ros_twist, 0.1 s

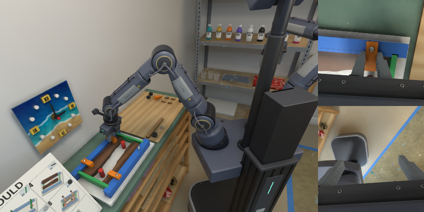R 312 -317 1136, 0 0 -100, 0 -100 0, 110. L 164 659 932, 16 20 -97, 78 -63 0, 21. Base. Camera -591 507 1591, 82 -12 -56, -20 -98 -7

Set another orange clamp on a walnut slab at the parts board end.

right_twist: {linear: {x: 0.000, y: 0.000, z: 0.000}, angular: {x: 0.00, y: 0.00, z: 0.00}}
right_gripper: {position: 0.110}
left_twist: {linear: {x: 0.000, y: 0.000, z: 0.000}, angular: {x: 0.00, y: 0.00, z: 0.00}}
left_gripper: {position: 0.032}
cmd_vel: {linear: {x: 0.000, y: 0.000}, angular: {z: 0.00}}
